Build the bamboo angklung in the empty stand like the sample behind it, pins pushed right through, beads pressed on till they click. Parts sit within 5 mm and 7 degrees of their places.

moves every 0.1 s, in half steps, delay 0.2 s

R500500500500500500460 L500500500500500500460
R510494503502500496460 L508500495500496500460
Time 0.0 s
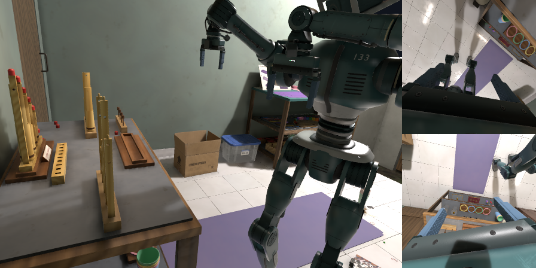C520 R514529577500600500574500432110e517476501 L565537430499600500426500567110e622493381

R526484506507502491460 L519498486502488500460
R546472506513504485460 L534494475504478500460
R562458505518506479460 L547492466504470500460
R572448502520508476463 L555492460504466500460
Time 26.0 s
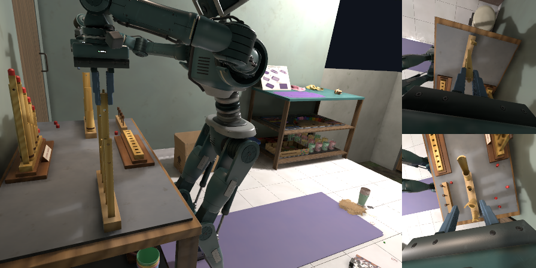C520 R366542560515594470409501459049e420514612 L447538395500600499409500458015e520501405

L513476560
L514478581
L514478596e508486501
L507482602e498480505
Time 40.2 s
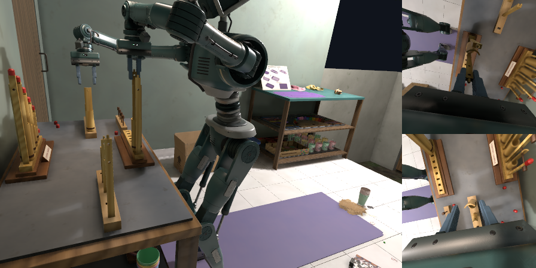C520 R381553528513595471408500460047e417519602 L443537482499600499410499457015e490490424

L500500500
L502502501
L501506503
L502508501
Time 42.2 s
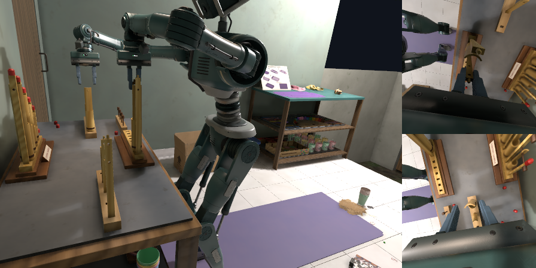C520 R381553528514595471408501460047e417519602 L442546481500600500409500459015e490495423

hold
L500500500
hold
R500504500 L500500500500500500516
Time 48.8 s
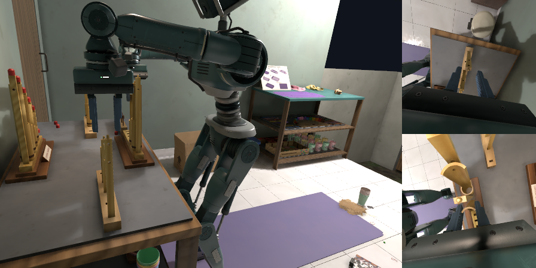C520 R440558486513595470408500460027e416520574 L453550381500600499409500458034e524507403

L502530501
L502542501500498500500e505508498
R500500500 L500544500
L501536498
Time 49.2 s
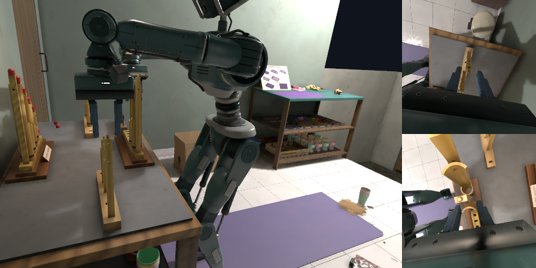C520 R440558486512594469408499460041e416520574 L453554381500600499410500457034e524508403

R499496502 L503528499500498500466
R497478507 L502516501
R491460516
R482462525
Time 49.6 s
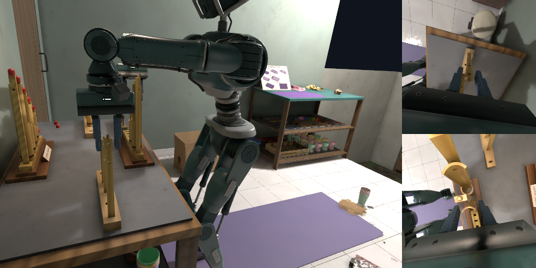C520 R440558486512594469408499460043e416520574 L453562381500600499410500456023e525510403

R471474535
R452490553
R439500569
R430508578
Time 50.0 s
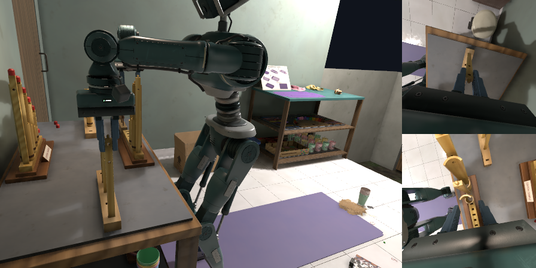C520 R435551492512594469408499460043e415517579 L453562381500600499410500456015e525510403

R427508579 L500496500
R425506580 L498476499
R425508580 L499456502
R425508580502500501500 L498452510
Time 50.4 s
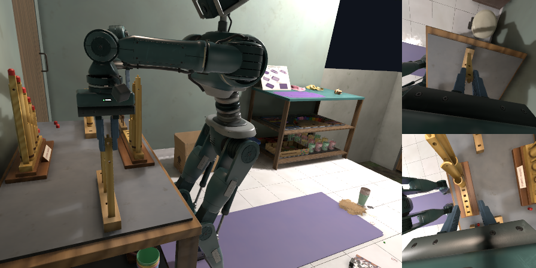C520 R420552509513594469408499460043e416519596 L453561381500600499410500456015e525510403

R427508581 L497462523
R427508581 L494470552
R425508580e520494548 L491474579
R424506582 L489474598
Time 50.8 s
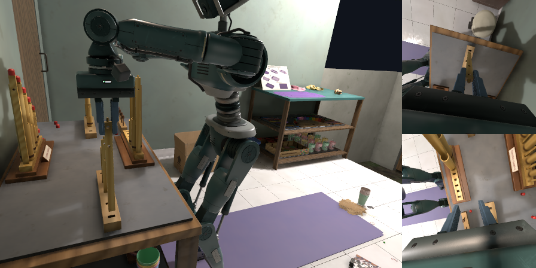C520 R405553527513594470408500460043e420520611 L453552384500600499410500456015e525507403

R427506581 L488474606
R427508581 L488472611
R425508580 L486472610e474480508
R425510580 L483474611e466478511
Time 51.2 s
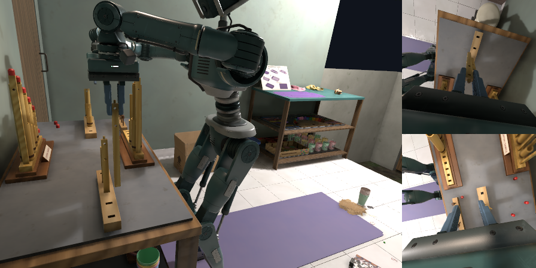C520 R389555544513594470409500460043e424520620 L450546406500600499410499456015e525505403

R425514580 L480478609e456480515
R425518580 L475482609500502500500e447482520
R426522577 L474484609e440478526
R434522569 L469486609
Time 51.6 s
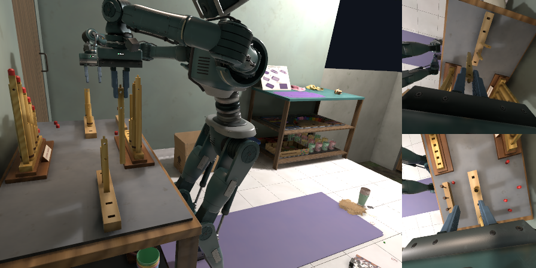C520 R373557562514594470408501460043e425520622 L446541429500600499410500456015e518501406

R446520557 L465490607
R464522537 L462494606
R482524516 L457496606
R493516506 L455498605
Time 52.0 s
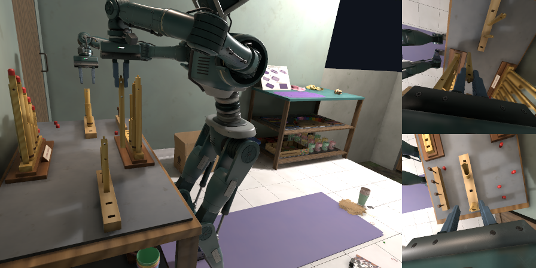C520 R361562576514594470409501460043e423520618 L439538453500600499410499457015e504497412

L455500605
L456502603502502501500
L463506602e440490570
L491516594
